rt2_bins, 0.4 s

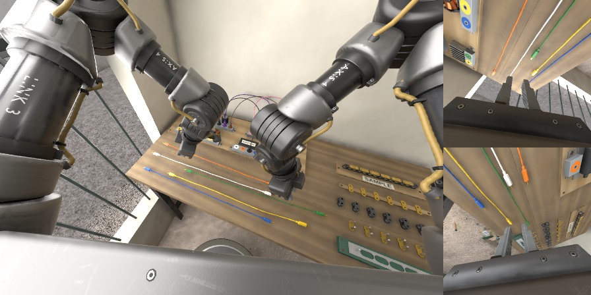R 324 -195 127, -8 -45 -89, 87 -47 16, 21. L 460 181 126, 18 43 -89, -98 5 -18, 21. Base. Camera 125 7 578, 63 5 -78, 8 -100 0

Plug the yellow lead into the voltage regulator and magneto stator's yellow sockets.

0 93 90 87 100 168 153 206 99 162 87 171 150 100 206 128 128 128
